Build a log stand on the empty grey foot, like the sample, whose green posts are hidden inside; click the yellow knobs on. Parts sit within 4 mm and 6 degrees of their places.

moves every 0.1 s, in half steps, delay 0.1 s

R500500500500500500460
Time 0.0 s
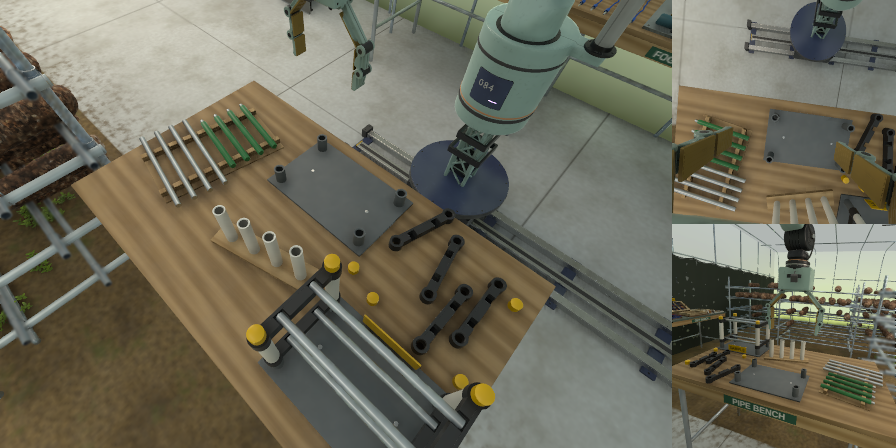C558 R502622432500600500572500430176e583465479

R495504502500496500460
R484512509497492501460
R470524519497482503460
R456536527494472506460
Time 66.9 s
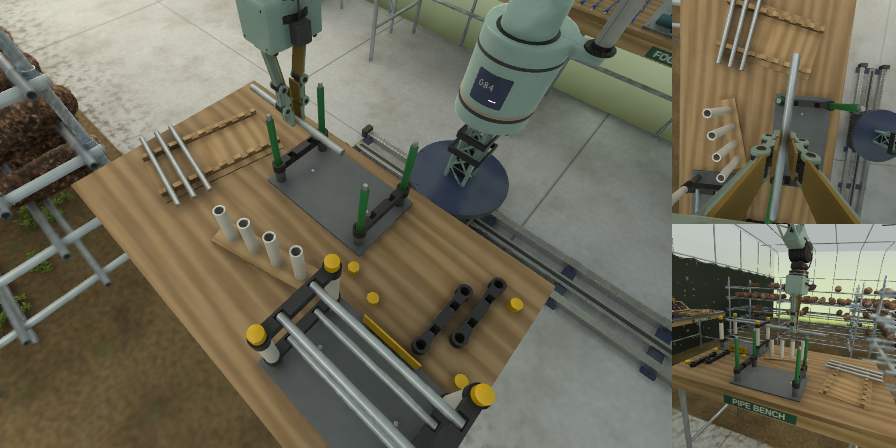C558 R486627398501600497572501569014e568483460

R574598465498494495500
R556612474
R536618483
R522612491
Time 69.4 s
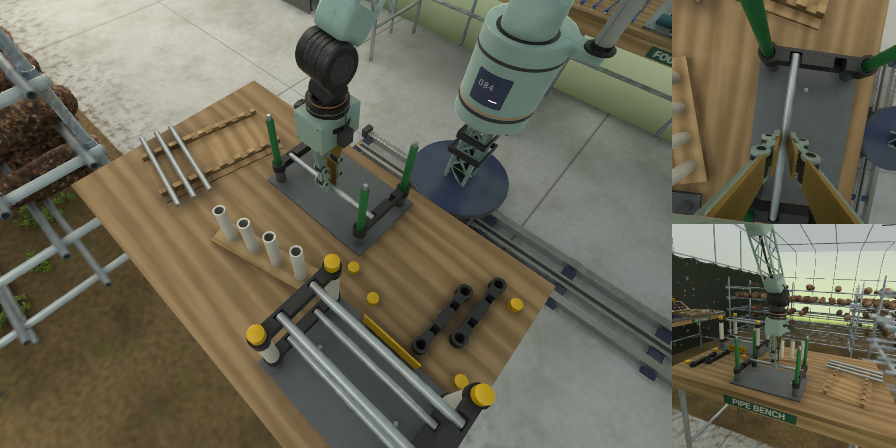C558 R503675391500600500570500571014e562501441

hold
hold
R500500500500500500519
hold
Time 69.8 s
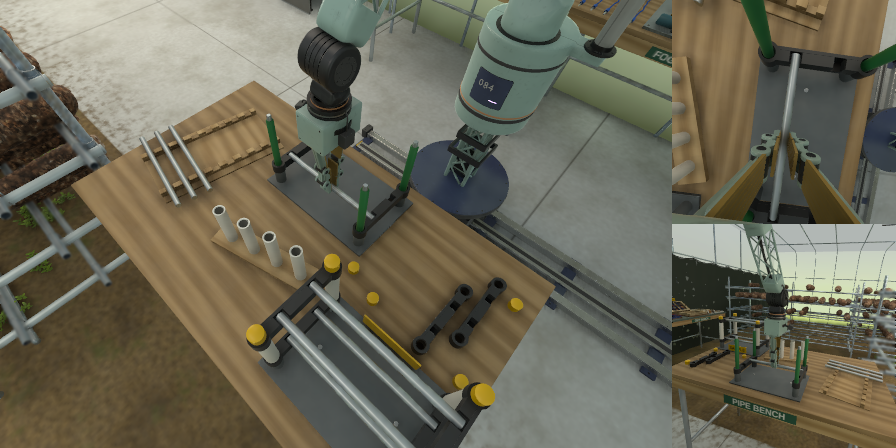C558 R503675391499600500570500572014e562501441

hold
hold
hold
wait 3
R494484498
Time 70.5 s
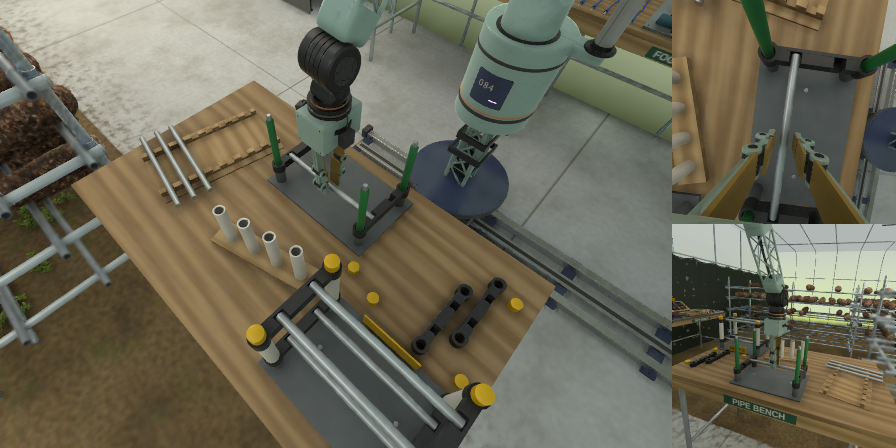C558 R503675391499600500570500571034e562501441

R487466495
R460450488500502500500
R428450481498504499500
R396464475497504501500
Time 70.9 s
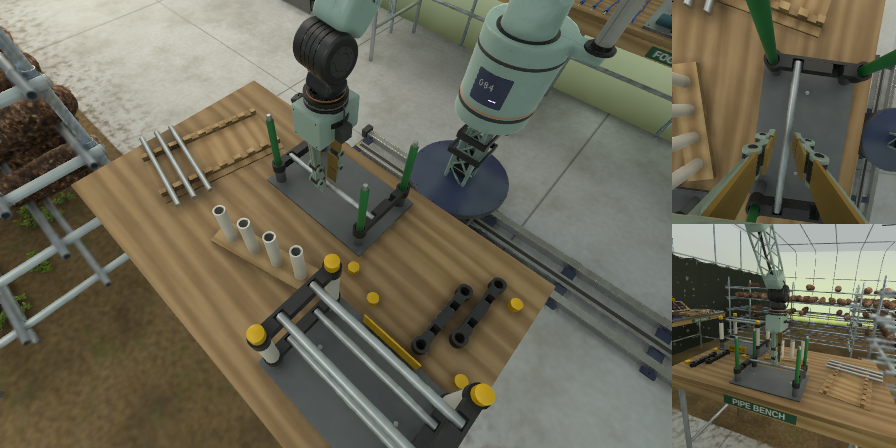C558 R499669390499600500570501571034e563499442

R380480478497504503500
R370496483497506503500
R367504490496508505500
R368512501495508507500
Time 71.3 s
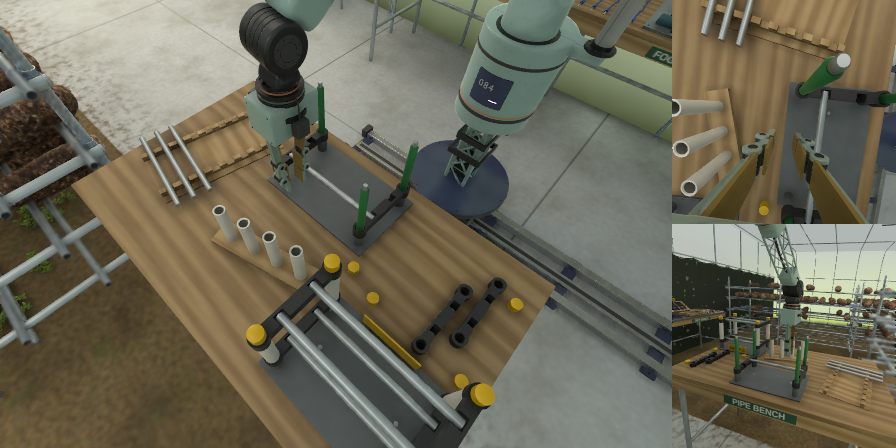C558 R477664386499600499572501569034e553509443

R369518510495506509500
R368520523493506508500
R371520534493508508500
R375520546495508509500
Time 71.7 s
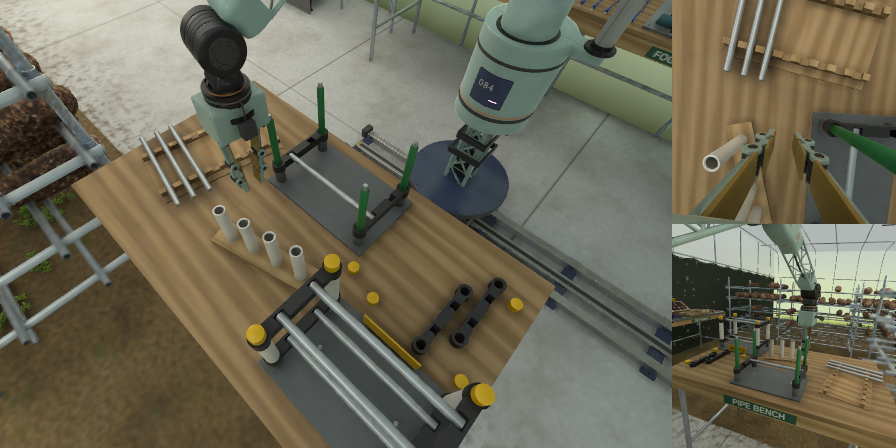C558 R450666388497600497576504565034e540524446

R380522557495506509500
R386522567495506509500
R392522576495508509500
R397520584497508509500
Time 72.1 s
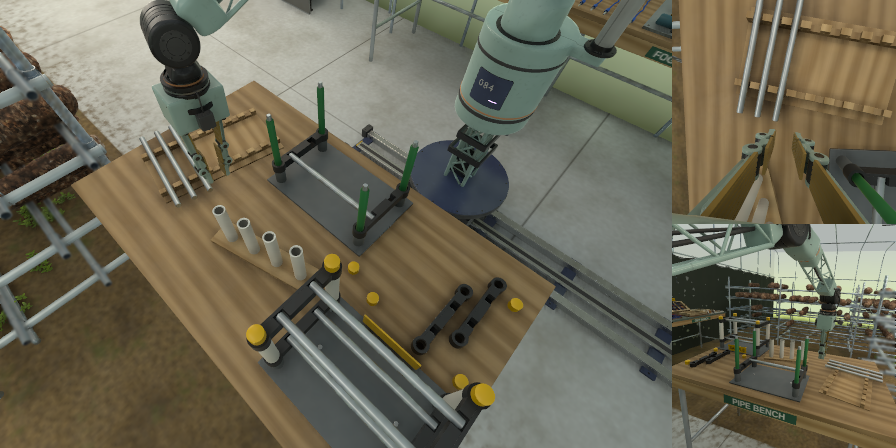C558 R426670399495600495578508562034e527539454

R404522591497506508500
R414522590497506508500
R426520586497506508500
R448514568498504506500
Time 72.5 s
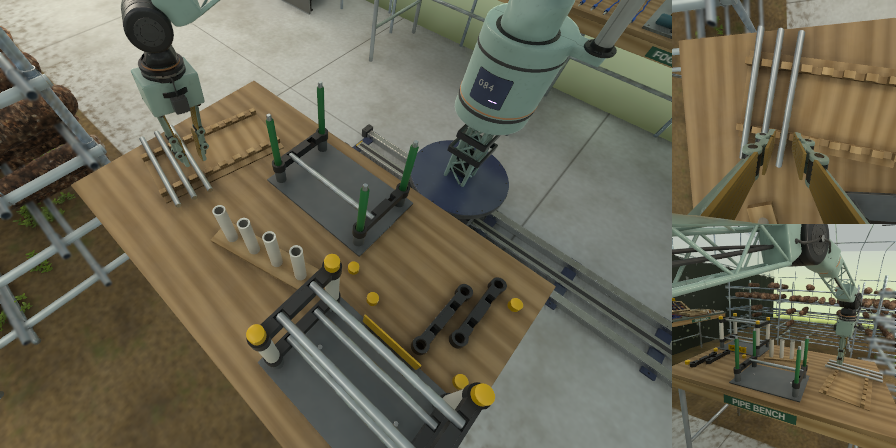C558 R407674416492599493581511558034e517551465

R463512550
R479512529501502504500
R488508517
R495502507
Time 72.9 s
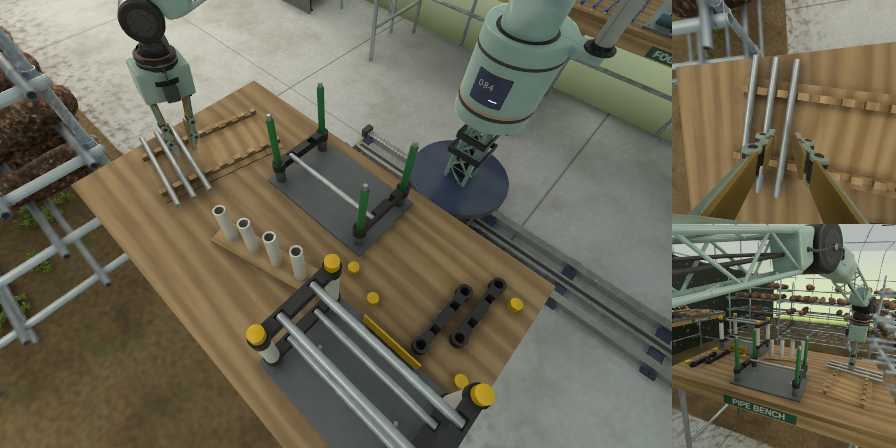C558 R399677427490599492582513556034e513555471

hold
hold
R500500500500500500500
hold
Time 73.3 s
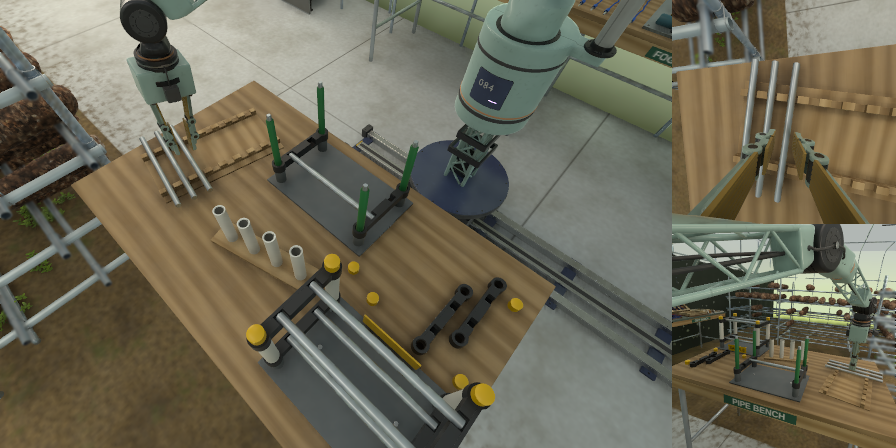C558 R398677428488599492582514556034e513554472

R500504500
R500518500
R500532500
R499544502
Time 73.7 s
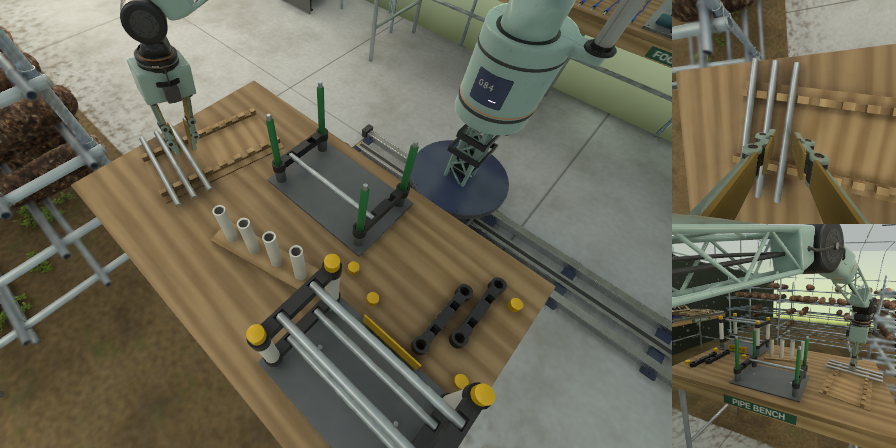C558 R398678428488599492582514556034e513555472

R500540500
R500530500
R500518500
R500508500
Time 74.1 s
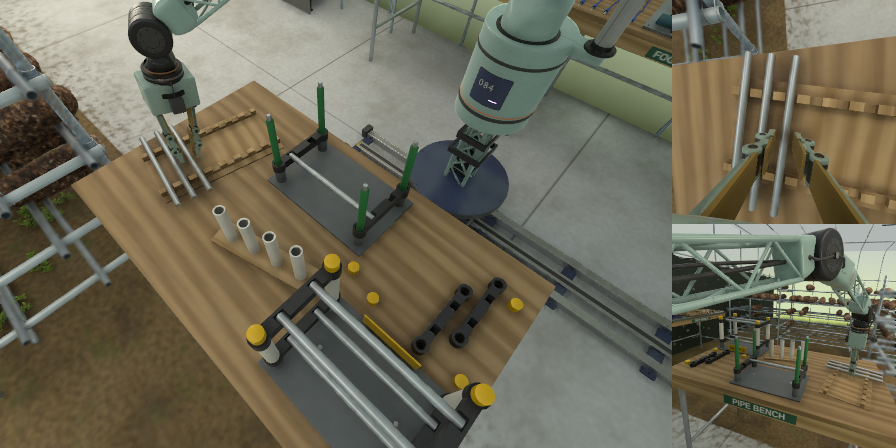C558 R398686428489599492582514556034e512560471

hold
hold
R500500500500500500466
hold
hold
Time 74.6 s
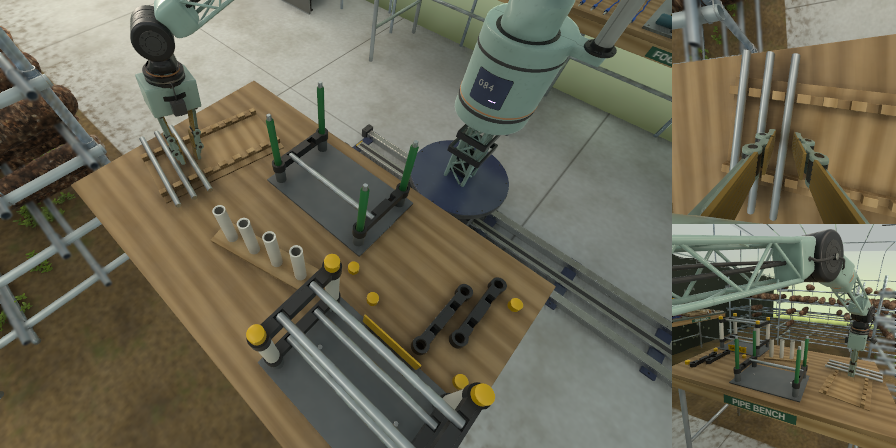C558 R398687428488599492582514556034e512560471

hold
hold
hold
hold
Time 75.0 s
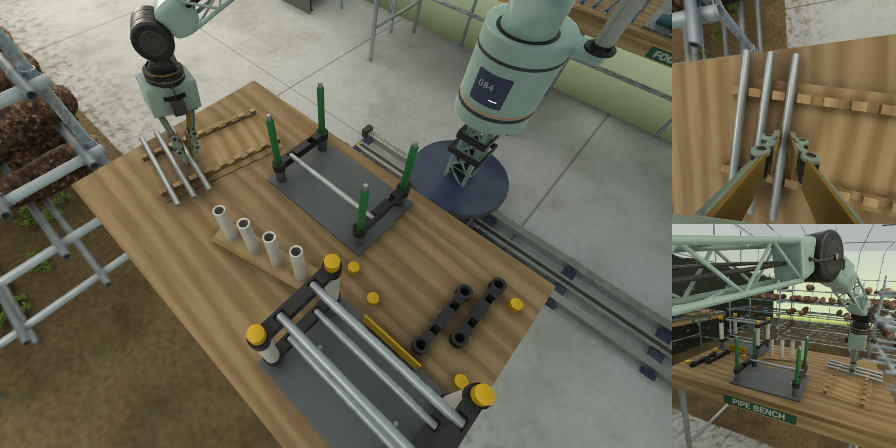C558 R398687428488599492582514556014e512560471

hold
R500480500
R502456501
R506418500
R511394498
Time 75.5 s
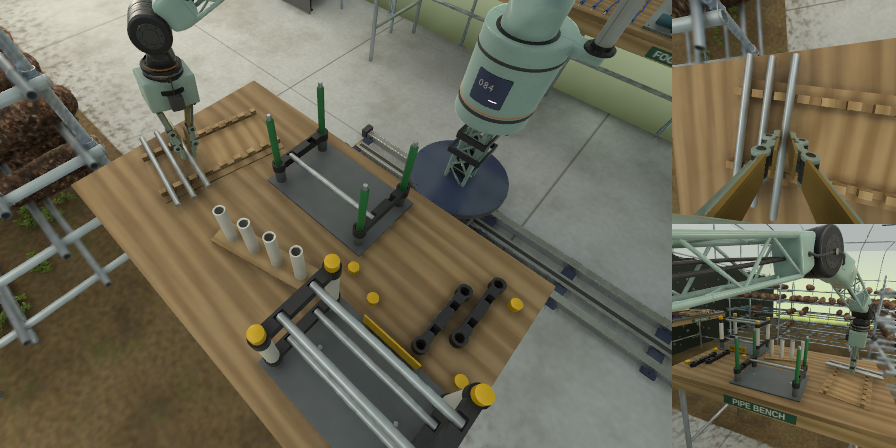C558 R398681428488599492582514556014e512558472

R523372495501498498500
R536368494
R555372490501498498500
R571380485501496498500
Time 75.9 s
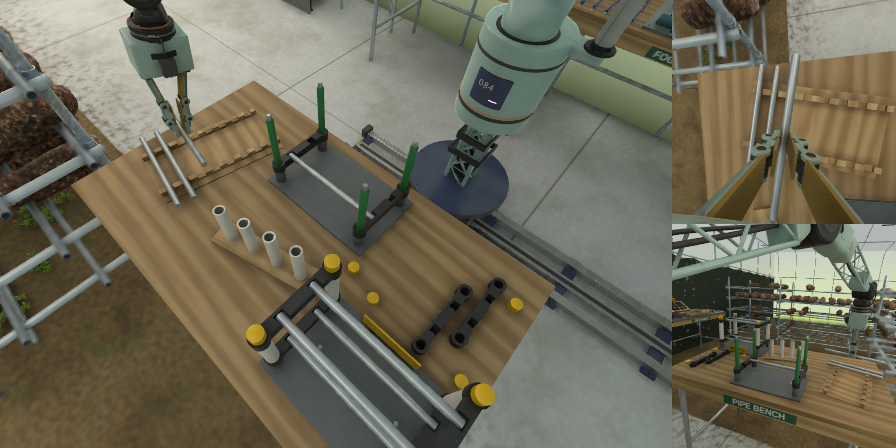C558 R404657427487599491581515556014e519539473

R589394483499496496500
R601408479500494494500
R614426477500494494500
R623438476500494494500
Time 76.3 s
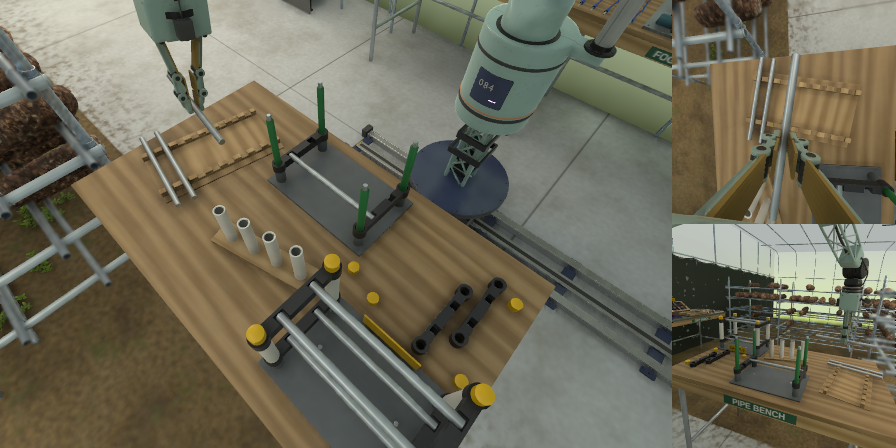C558 R422636424487599490579516559014e533513473

R630452475500494494500
R633462473500492494500
R635476472500492494500
R637484473500494494500
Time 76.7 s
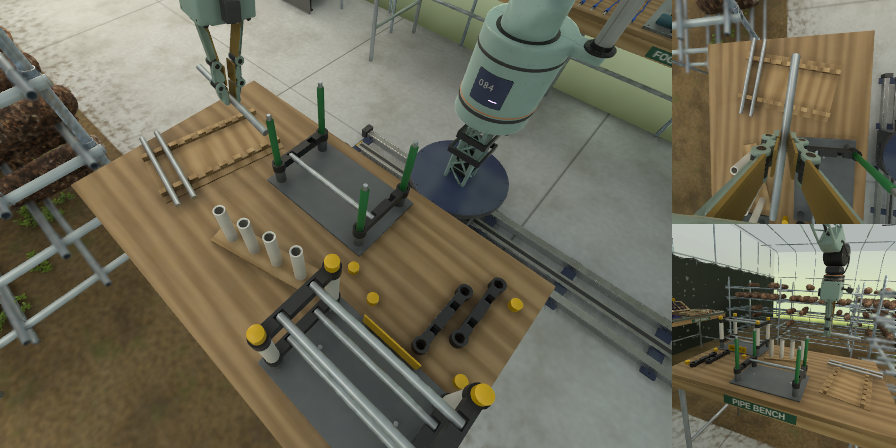C558 R448627418488599489577516562014e551492473

R637492473500494494500
R637498473501492492500
R637510473499492491500
R635522472499494491500
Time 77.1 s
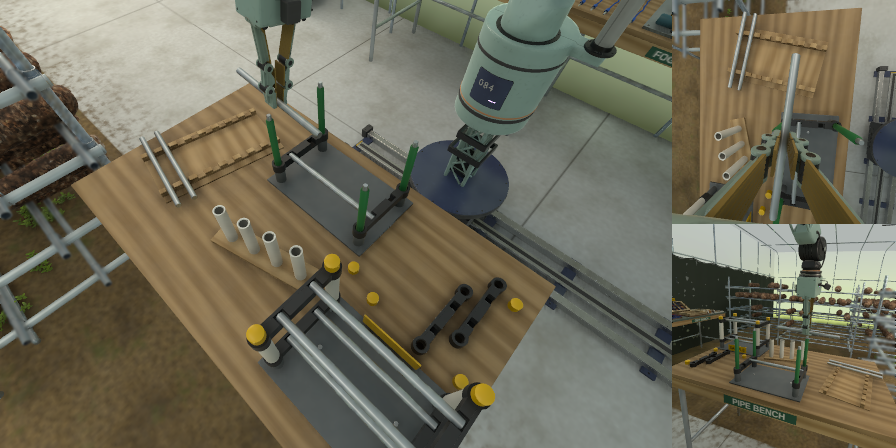C558 R476625413489599488574516566014e568477472

R632538475498494493500
R626554475500494494500
R612576479499494496500
R594596481499494496500
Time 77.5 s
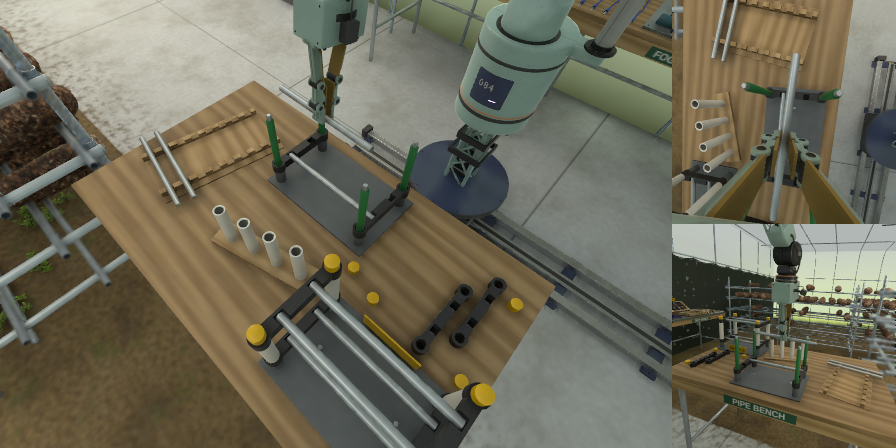C558 R502634408491599487572515568014e580471469

R571612487
R548616490499496496500
R525600494499498496500
R513574498
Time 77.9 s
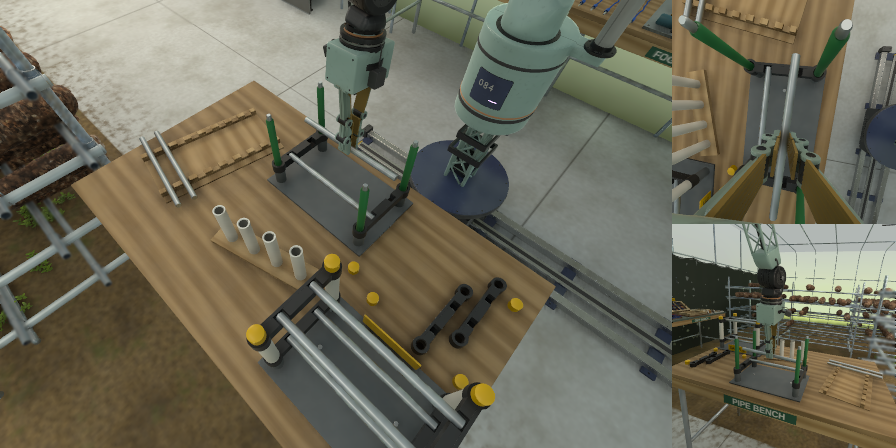C558 R516657405493599487570514570014e578476460

R504544501
R502526501
R502510501
hold
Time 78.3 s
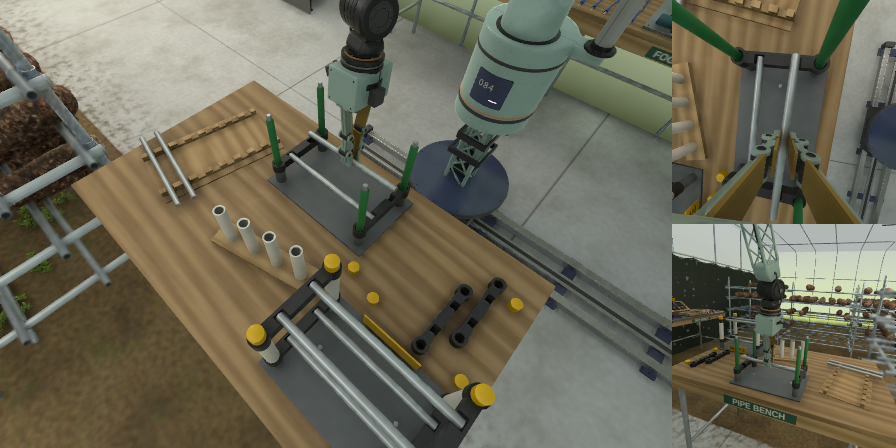C558 R517665405494599486570514570014e572482456

hold
hold
R500508500
R500516500
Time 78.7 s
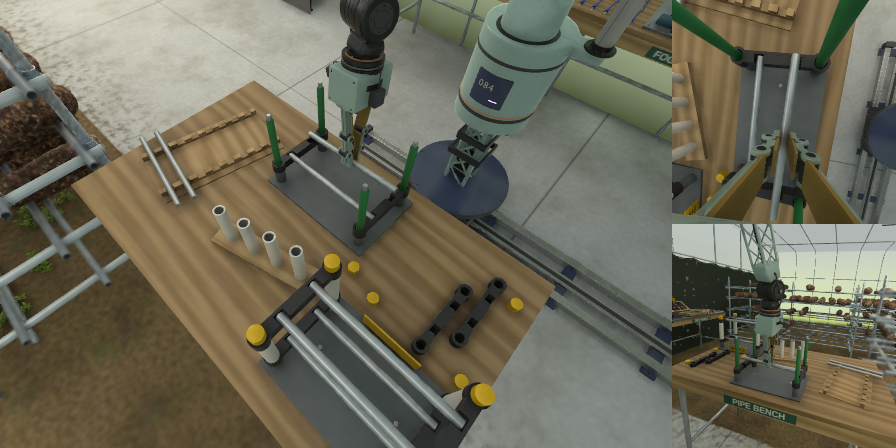C558 R517666405494599486570514570014e572483455

R500522500
R499522502
R497522503
R496520505
